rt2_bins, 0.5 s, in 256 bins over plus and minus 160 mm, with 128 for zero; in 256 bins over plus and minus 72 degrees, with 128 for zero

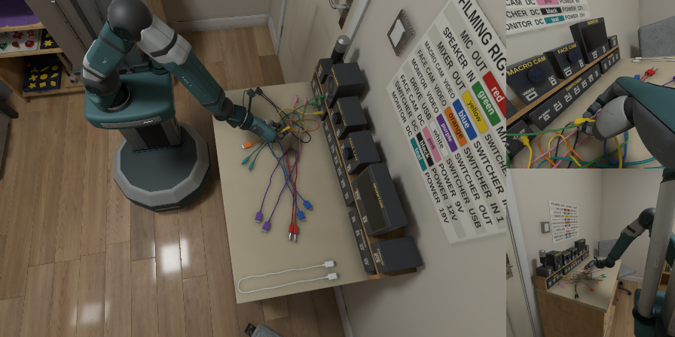R 278 585 91, -26 80 -54, 95 31 0, 0, tips 13 35 124, 16 55 126, 6 45 62. Base. Camera 767 355 996, -37 10 -92, 17 99 4

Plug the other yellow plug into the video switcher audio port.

0 128 128 128 128 128 128 255 128 128 128 128 128 128 128 128 128 23 128 128
